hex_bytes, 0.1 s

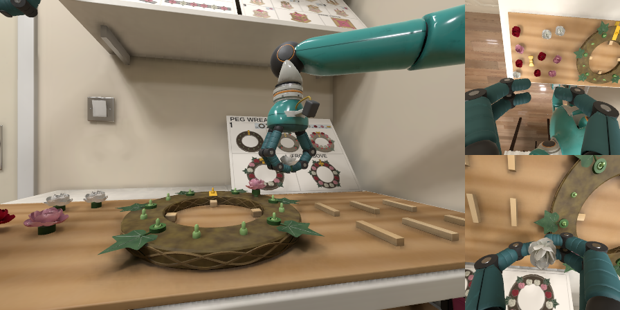R 117 37 368, 0 100 -1, -96 0 -30, 7, tips 0 -14 130, 12 10 131, -12 10 131. L -343 -198 243, 0 100 0, 99 0 16, 32, tips 0 25 130, 12 -24 131, -12 -24 131. Base. Head -9 0. Camera 980, 0 0 100, 100 0 0

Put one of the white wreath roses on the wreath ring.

81588B7FF7F37EF825F60800800800800800800800800800800800800800800800BE1800800800800800800800800800800800800800800
